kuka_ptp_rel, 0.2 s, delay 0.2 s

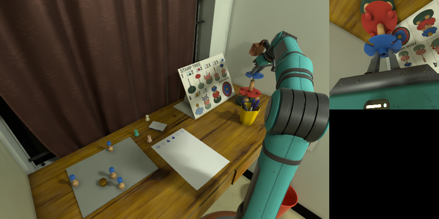R joints 77 6 83 23 66 -46, 303 -717 214, 43 -32 -84, 59 80 0, 25. Camera 119 359 617, 52 -64 -56, -79 -61 -4

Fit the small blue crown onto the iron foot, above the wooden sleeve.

PTP_REL {A1 -0.05, A2 0.02, A3 0.50, A4 0.07, A5 -0.49, A6 -0.17}
GRIP(0.3)
